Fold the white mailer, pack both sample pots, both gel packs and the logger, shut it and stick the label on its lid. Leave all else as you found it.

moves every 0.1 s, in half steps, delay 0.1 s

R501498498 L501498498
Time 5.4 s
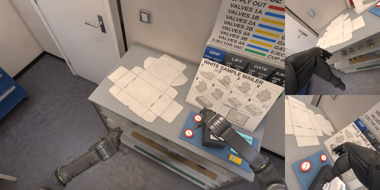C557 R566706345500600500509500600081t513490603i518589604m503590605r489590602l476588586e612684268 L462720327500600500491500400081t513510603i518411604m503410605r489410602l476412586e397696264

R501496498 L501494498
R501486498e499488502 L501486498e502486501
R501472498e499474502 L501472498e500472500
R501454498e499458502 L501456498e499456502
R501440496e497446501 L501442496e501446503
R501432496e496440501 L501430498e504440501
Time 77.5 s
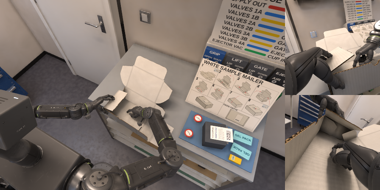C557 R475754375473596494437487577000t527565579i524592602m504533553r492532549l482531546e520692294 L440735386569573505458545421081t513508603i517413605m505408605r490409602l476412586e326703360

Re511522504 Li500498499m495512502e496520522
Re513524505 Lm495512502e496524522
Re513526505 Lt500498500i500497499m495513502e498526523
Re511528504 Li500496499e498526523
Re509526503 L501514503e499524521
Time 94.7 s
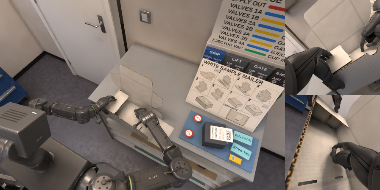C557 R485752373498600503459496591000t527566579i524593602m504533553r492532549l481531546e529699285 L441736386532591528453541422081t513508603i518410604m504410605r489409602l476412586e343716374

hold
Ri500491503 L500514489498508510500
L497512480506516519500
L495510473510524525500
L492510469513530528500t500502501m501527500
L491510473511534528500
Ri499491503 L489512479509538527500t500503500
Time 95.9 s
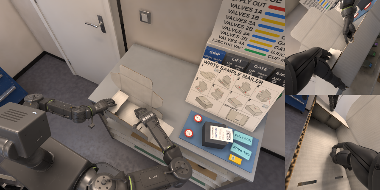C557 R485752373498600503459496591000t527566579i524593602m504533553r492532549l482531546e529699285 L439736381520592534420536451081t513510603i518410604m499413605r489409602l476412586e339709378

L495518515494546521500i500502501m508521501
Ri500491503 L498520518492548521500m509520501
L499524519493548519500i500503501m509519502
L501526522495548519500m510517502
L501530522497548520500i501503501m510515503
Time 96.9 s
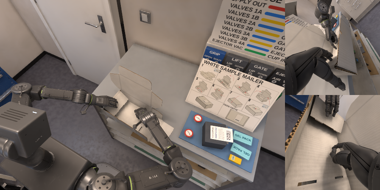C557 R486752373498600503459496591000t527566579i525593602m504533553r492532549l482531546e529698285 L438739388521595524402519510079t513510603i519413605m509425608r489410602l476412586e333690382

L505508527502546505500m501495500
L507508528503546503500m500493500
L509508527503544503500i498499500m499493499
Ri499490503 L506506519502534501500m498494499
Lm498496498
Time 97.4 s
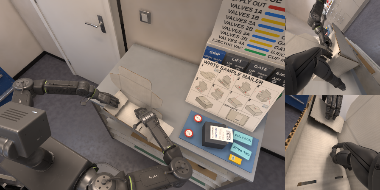C557 R485752373498600503459496591000t527566579i525593602m504533553r492532549l481531546e529698285 L439740392524595518409515540081t513511603i519410604m509415607r489410602l476412586e337686386

Lm498497499
Lm498498499
Ri499490503 Lm498499500
hold
L500502500499500502500t500498501m498502500r500502500l500501501
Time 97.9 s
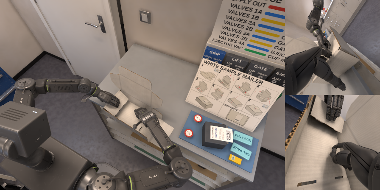C557 R485752373498600503459496591000t527566579i525592602m504533553r492532549l482531546e529698285 L440740394525595516413515548081t513511603i518410604m506410605r489410602l476412586e339687386

L501504503500504506500t500495501m498506500r500505500l500504502e512492507
L504508508500506513500m498501500l500503502
Ri498490503 L505512510500508517500t500495501r500504500
L502516511501510520500r500504500l500501501
L500520511504508518500r500504500l500503502
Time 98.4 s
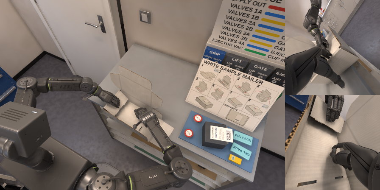C557 R485752373498600503459496591000t527566579i524592602m504533553r492532549l482531546e529698285 L440742394520597515414510551081t513505604i518410604m503410605r490416602l476415588e341686387

L497522509506504517500r500499500
L495520507r500499500l500504502
Lt500501500r500499500l500505502
Lt500496502i500505502m500503501r500501500l500497498
hold
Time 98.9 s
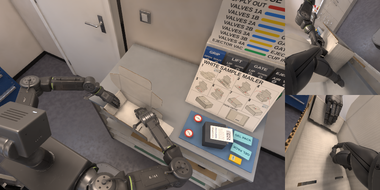C557 R485752373498600503459496591000t527566579i524592602m504533553r492532549l481531546e529698285 L440745396512598517415501553081t513504605i518410604m503410605r489415602l477422591e345685389

Ri499489504 Lt500496501i500505502m500504501r500502500l500496498
Li500504501m500503500l500499500
Lt500499500i500504501r500502500
Ri499490503 Lt500499500
Ri498489503 L497502501498500495500m500501500r500502500
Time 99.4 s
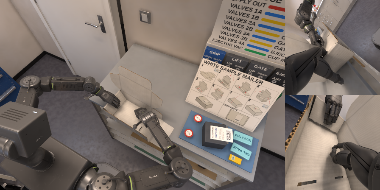C557 R485752373498600503459496591000t527566579i524592602m504533553r492532549l482531546e529698285 L440745396512598517415501553071t513499606i517416606m503415606r490417602l477417589e345685389

L495504502492500486500t499499500i500501500m500501500l500501501
Ri498491503 L494506504487500478500m500501500r500502500
Ri498490503 L492508505484500475500t500499500i500501500
L492506505482500472500m500501500
Ri499491503 L492506505484500473500
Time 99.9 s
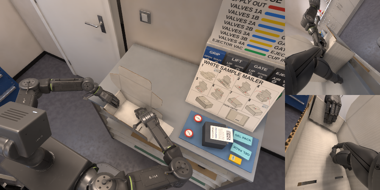C557 R485752373498600503459496591000t527566579i524593602m504533553r492532549l482531546e529698285 L439746396522597511416514553068t513498606i517417606m503416606r490420602l477420590e343688387

L494504504487500478500t500499500i500501500
Ri499491502 Lt500497500i500502500m500501500
Ri498489503 Lt500496500i500503500
Lt500495500m500502500r500501500l499500500
Lt500495500i500503500m500502500r500502500l500501500
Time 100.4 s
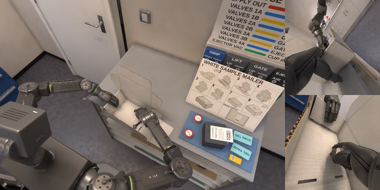C557 R485752373498600503459496591000t527566579i525594601m504533553r492532549l481531546e529698285 L439746396533594504418526551063t513494606i517419607m503417606r490420602l477419590e340693385

Ri497487503 Lt500494500i500504500m500503500r500502500
Ri497487504 L495502502t500494500i500505500m500503500r500502500
Ri497486504 Lt500494499i500505500m500503500r500502500
Ri497487504 Lt500494499i500505500m500503500r500502500l499500500
Ri496486504 Lt500493499i500506499m500504500r500503500l500501501
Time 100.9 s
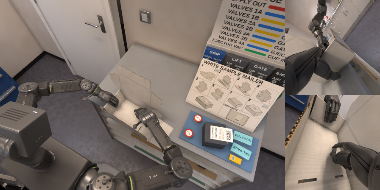C557 R485752373498600503459497591000t527566579i525595601m504533553r492532549l482531546e529698285 L439746396533594504418526551050t513485606i517424608m503421606r490423602l477422591e340693385

Lt501487496i500513497m500511499r500503500
Lt501486496i500514497m500511499r500504500
Ri496486504 Lt501487495i500515497m500511499r500504500l500503501
Ri496486504 Lt501488496i500516497m500511499r500504500l500504501
Ri496485505 Lt501490496i500516497m500511498r500504500
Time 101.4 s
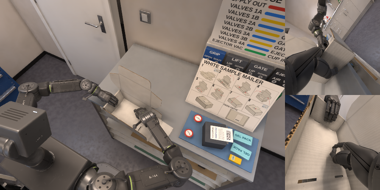C557 R485752373498600503459497591000t527566579i525595600m504533553r492532549l482531546e529698286 L439746396533594504418526551022t514468601i517433606m503432605r490428602l477424591e339693384

Lt501491497i500517497m500511498r500504500
L497500503500498500500t501489496i500518497m500512498r500504500l500501500
Ri496483505 L497496501505498508500t501488495i500518496r500504500l500501500
Ri495482505 L498490499513500522500t501487494l500501500
Ri495481505 L500478500519500530500t502486493i499518495m501512497r500503500l500501500e523444523
L500468500521500535500t502484492i499519495r500503500l500501500e527436525
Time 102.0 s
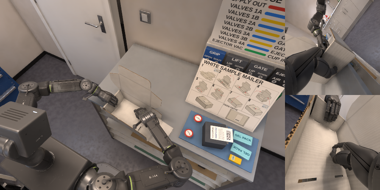C557 R485752373498600503459497591000t527566579i525595601m504533553r492532549l482531546e529698286 L439746396530595506417522552019t514467601i518436606m503435606r490434602l477428592e340692385

Ri495481505 L500468500518498528500t502481490i499520495m501513497r500503500l500501500
Ri495480505 L498474499513498517500t502479489i500521495m500513497r500503500l500501500
Lt502478489l500501500
Ri495479505 L496488501503500503500t503476487i500522494m500514496r500503500l500501500
Ri495478505 L497490501t503475486i499521494m500513496r500505499l500501500
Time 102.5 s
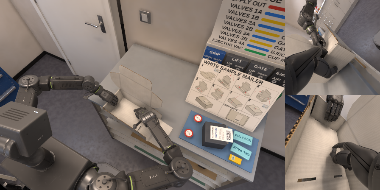C557 R485752374498600504459495591000t527566579i525595601m504533553r492532549l482531546e529699285 L439743396514598517415503553015t514466602i518439605m503438606r490437602l477430592e344684389

R504518495 Lt503476485i499521493m500513496r500505499l500501500
Ri495479505 Lt502477486r500504499l500501500
Lm501510497r500503500l500501500
Li499517494l500501500
Ll500501500
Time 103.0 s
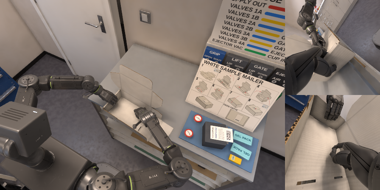C557 R485752374498600504459495591000t527566579i524591602m504533553r492532549l482531546e529699285 L439742396513598517415502553004t515461600i518445605m503444605r490442601l477431592e344683389

Ri496482504
L501488498t503477486i500518494m500511497r500503499l500501500
L501482498
L501480498
Ri496482504 Lt503475484i499519493m500512495l500501500
Ri496482504
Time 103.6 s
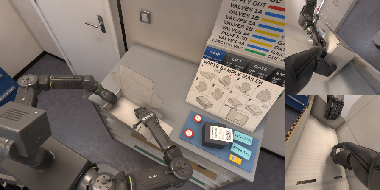C557 R485751374497600504459495591000t527566579i524592602m504533553r492532549l482531546e529698285 L439741396513598517415502553004t515462601i518446606m504445606r490443602l477433592e344683389

hold
Ri496483503
Lm501513495l500502500
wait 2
Ri496482504 L498500499
L499508497501500503500l500502500
L499516497502500505500
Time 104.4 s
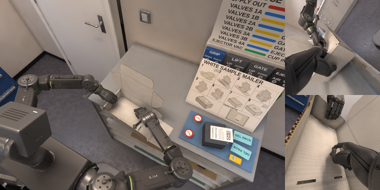C557 R485751374497600505459495591000t527566579i524592602m504533553r492532549l481531546e529698285 L439741396513598517415502553004t514462601i517446606m503445606r489443601l477435592e344683389

Ri497482504 L501520498504500506500
L501524498504498506500
Ri497482504 L501524498504498506500r500502500l500502500
hold
L500522500
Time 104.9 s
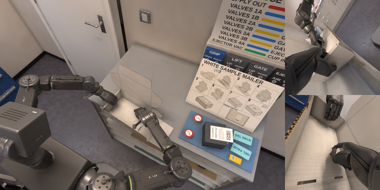C557 R485752374498600504459496591000t527566579i523592602m504533553r492532549l482531546e529699286 L439744396511597519415499553004t514462601i517446605m503445606r489444601l477437592e345683389

Ri498482505 Lt504475485i500521491m501513495r500503500l500502500
hold
hold
Ri498483504 L499524502t503479489i502517494m500511496r501503499l500502500
L499528502t503483492i503515495m500510497
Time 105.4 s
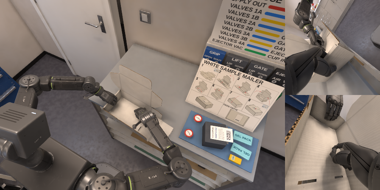C557 R485752373498600504459496591000t527566579i523592602m504533553r492532549l482531546e529699286 L439744396510597520415498553003t513463601i514447605m504446605r489445602l477440592e346684389

Ri498484504 L499534502t502486494i502513496m500509497r500502500
L499536502t502488495i501512497m500508498r500501500l500501500
Ri498484504 L499538502t502488495i500510497m500507498l500501500
L497534501t502489495i500509497m500506498r500501500
L497534501t502490496l500501500
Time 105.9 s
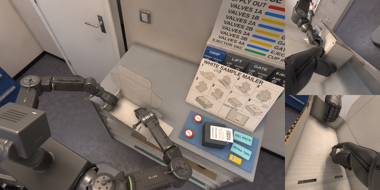C557 R485752373498600504459496591000t527566579i524592602m504533553r492532549l482531546e529699286 L439747396510597520415498553004t512465602i517448605m503447605r490446602l477442592e346685389

L497532501i500508497m501505498l500501500
Ri498484503 Lt503490496i500507498
Lm501504499l500501500
hold
Ri497483504
L496516501m500504499l500501500
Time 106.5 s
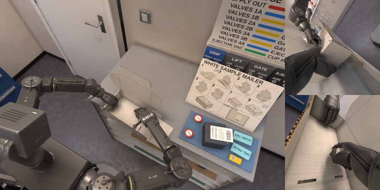C557 R485752374498600503459496591000t527566579i524593602m504533553r492532549l482531546e529699286 L439749396510597520415498553005t512465602i518448605m504447605r490446602l477444592e347686389

hold
Ll500501500
Lt503491497l500501500
R503512497i497482504 Lt504487495i499509497m500505499r500501500l500502500
R501500496 L495508502498502499500t505477488i499515494m500508497r500503499
R501486496493502495500 L494502504496506499500t506472484i499518493m500510496l500502499
R501472498 L494494504497506497500r500504499l501503499
R501462498e505474508 L494488504497506497500
R501466504496498499500i499495501 L496488501497502497500t506473483l500501500
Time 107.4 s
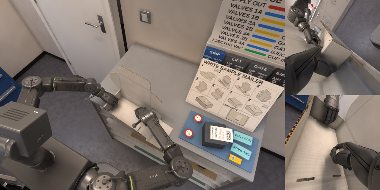C557 R485750373499600501460499592000t527566579i522578605m504533553r492532549l481531546e529698286 L439749397511598518416499555004t512465603i517449605m503448605r489447602l477447591e346686389

R504478508498494499500i502512498 L497490497499496497500t506472482
R506490513500490500500i502516497 L499494496501492498500
R509496516500488500500i502512497 L499498497501488498500
R508498518500488500500i501506498 L501498498500488500500
R508502518500488500500 L499500497498488499500
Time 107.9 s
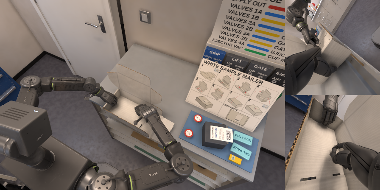C557 R486747376500600500455500589000t527566579i524590603m504533553r492532549l482531546e530695288 L439747397511598518414500552003t513465602i517449605m503448605r489448602l477448591e345686388

R505514510
R502526505
R500538500 L499498497501498498500
R500542500
R499534497
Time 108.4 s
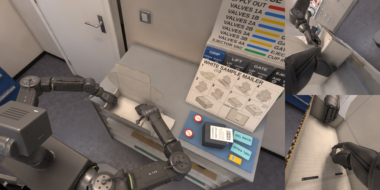C557 R487751378499600500451500587000t527566579i524592602m504533553r492532549l482531546e528696290 L439748397510598518412500548004t513465602i517449605m503448605r489448602l477447591e345685388

hold
hold
Ri500497501
Ri499496502
hold
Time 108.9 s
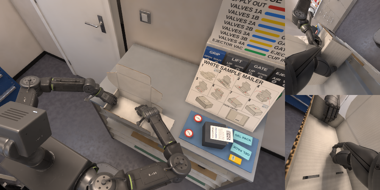C557 R487752378498600503451496587000t527566579i525595601m504533553r492532549l482531546e528698289 L438748397510598519412500548004t513465602i517449605m503449605r489448601l477447591e345685388

L503494497
R499516497i499495502 L503496497e504494501
Re493494512 Le506488502
Ri499495502e491488514 Le506484500
R499516497i499494502e488484515 Le508480501
Re486480514 Le509476499
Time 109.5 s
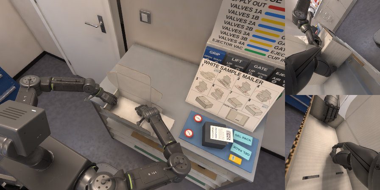C557 R487752378498600503451496587000t527566579i525594601m504533553r492532549l482531546e528697289 L439748397510598519412500548004t513465603i517449605m503449605r489448601l477447591e345684388

Ri499493502e484476515 Le511474500
Re484474515 Le511472498
Re484472515 Le511472498
Re482474515 Lt504471482l500501500e511474498
Ri498493503e484476515 Le511474498
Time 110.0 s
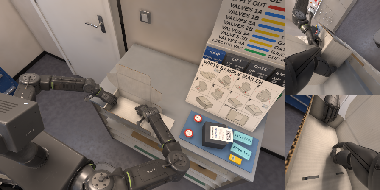C557 R487752378497600503451496587000t527566579i525594601m504533553r492532549l482531546e526691290 L439748397510598518412500548004t513465603i517449605m503449605r489448601l477448591e347679388

R499514496e484480515 Le510478497
Re486484514 L503492499e507482498
Ri498492503
Ri498491503
hold
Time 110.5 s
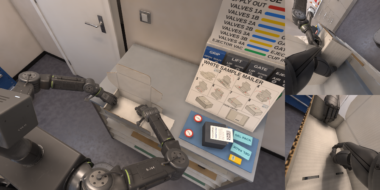C557 R487752378498600503451496587000t527566579i524594601m504533553r492532549l482531546e524687291 L439748397510598518412500548004t513465603i517449605m503449605r489448601l477448591e349675388

hold
L501498498
Ri498491503
R501514496
Ri498490504 L501496498
hold
R500514500 L501496498500500500500t502483492i500510496m501505498r500501500
R495514507493498495500 Lt500498500i500501500m500501500r500501500
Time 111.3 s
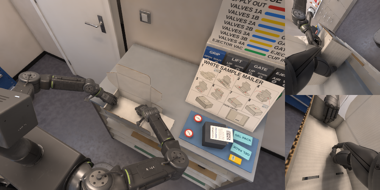C557 R487752378498600503451496587000t527566579i524593602m504533553r492532549l482531546e524687291 L438749397511598518412501548004t513465602i517449605m503449605r489448601l477448591e349675387

R495514509493496495500i498490503 Lt500501500i500499500m500499500r500499500l500499500
R495516507i498490502 Lt500501500i500498500m500498500r500498500l500498500
Ri499493501 L500484500t500500499i500498500m500497500r500497500l500497500
Ri499494502 L500456500t500501499i500497500m500497500r500497500l500497500
Ri499495501 L502428501t500510500i500493500m500493500r500492500l500492500
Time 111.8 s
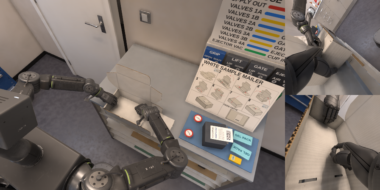C557 R487752380497600503450496586000t527566579i524588603m504533553r492532549l482531546e524687292 L439748397511598519412501548010t512469603i517447605m503446605r489446602l477446591e349675388

Ri498496501 L502412501t500519501i500488500m500488500r500487500l500489500
Ri498497501 L500406500t500521501i500484500m500484500r500485501l499484500
Ri498496501 L497404501498498499500t500520501i500482500m500483500r500482500l500486500e482454504
Ri498497501 L487410506496492499500t500518501i500482500m500483500r500484500l501486498
Ri498498501 L470426519492482493500t500517500i500483499m500483500r500483500l501488496
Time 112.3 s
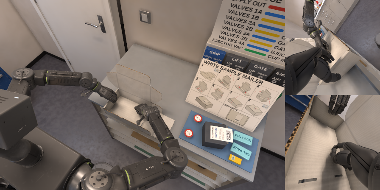C557 R487752380497600503449496586000t527566579i524588603m504533553r492532549l481531546e523687292 L439732396511598519412501548050t512491604i517428606m503428606r489428603l476428592e345668388

L452446527487472489500t501513498m500488499l500490495
L439468533484464486500i500495499r500493500l499492496
Ri498499501 L434486535482460485500t500503499m500497500
L431494539482460485500
Ri499501500 L431498539482460485500
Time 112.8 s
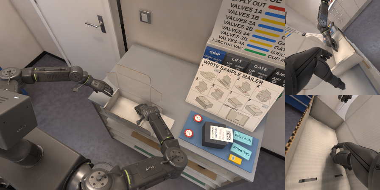C557 R487752380497600503449496586000t527566579i524589603m504533553r492532549l482531546e524687292 L430721401515598514405510531081t513510603i518411604m503411605r489410603l477413586e334664384

Ri499502500 L431498537482458485500
Ri499502500 L432500539482458485500
Ri499500500 L436500542481458487500
Ri499499501 L451502552481460489500
Ri499498501 L480504573483462494500e505498504
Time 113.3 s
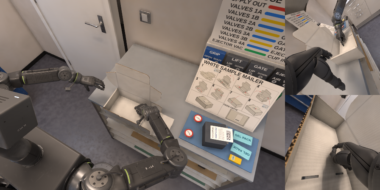C557 R487752380498600503449496586000t527566579i524595601m504533553r492532549l481531546e523687293 L417721408522597506402522501081t512510603i518411604m503410605r489409603l476412586e321664377

R498512499 L511510593484464498500e540500530
L537512607484468503500
L545512597488474504500
Ri499496502 L535508566
hold
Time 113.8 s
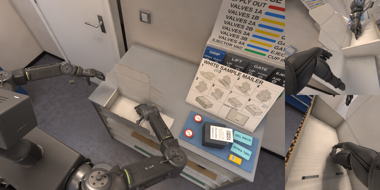C557 R487752380498600503450497586000t527566579i524595601m504533553r492532549l482531546e523687293 L418722425523597500406522476081t512510603i518411604m503410605r489409603l476412586e328664381

hold
Ri499496501
hold
hold
Ri499493502
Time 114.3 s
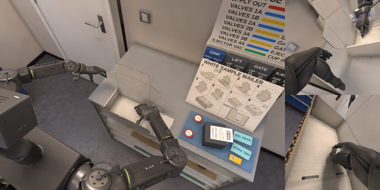C557 R486752380498600503450497586000t527566579i524595601m504533553r492532549l482531546e523687293 L421723429522597500406521472081t512510603i518411604m503410605r489409603l476412586e331665383

L504500501
L528504504500498500500
L554510505500494500500
Ri500493503 L555510490500490500500
L536506471500486500500
Ri500492503 L511500453500480500500
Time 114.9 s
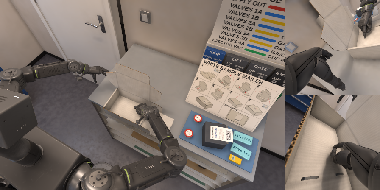C557 R486752380498600503450497586000t527566579i524594601m504533553r492532549l481531546e523687293 L427724430522598500407521470081t512510603i518411604m503410605r489409603l476412586e336665385

Ri499491503 L493496442500476500500
L489494436500470500500
Ri499490503 L495492432498464499500
Ri499490504 L505490434500458500500e478520485
L513486436501454498500e491528490
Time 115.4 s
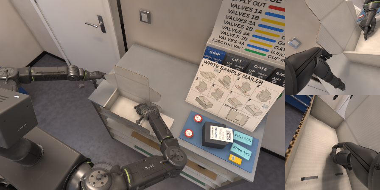C557 R486752380498600503450497586000t527566579i524594601m504533553r492532549l481531546e523687293 L427724419521598504413520454081t512510603i517411604m503410605r489409603l476412586e331662383

L521482442503454499500i502499500
L527480444503458499500
L532476448503466499500i502498500
L537474452501474498500
L542468454501486498500
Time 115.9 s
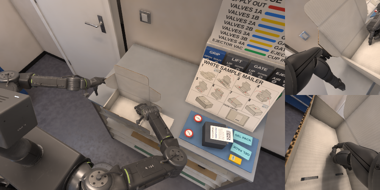C557 R486752380498600503450496586000t527566579i524593602m504533553r492532549l482531546e523687293 L430721408519598510430521432081t512510603i518412604m503410605r489409603l476412586e331667383

L548464456503496497500
L558464464507500498500i500497499
L570468472510502497500e568506525
L577476488513498500500e581506528
L581482500516494504500i503496499e592504527
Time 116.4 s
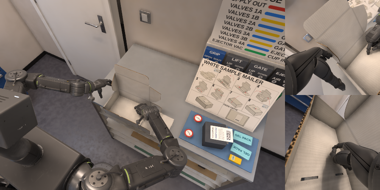C557 R486752380498600503450497586000t527566579i524593602m504533553r492532549l481531546e523687293 L439715400521597514435524428081t512510603i516413605m503410605r489409603l476412586e340669386

Ri500490502 L574490512513490505500i503496499
L563494519509488503500i503496499
Ri500489503 L543498518504490501500
Ri499489503 L520498509
L483498494494502498500i501497499
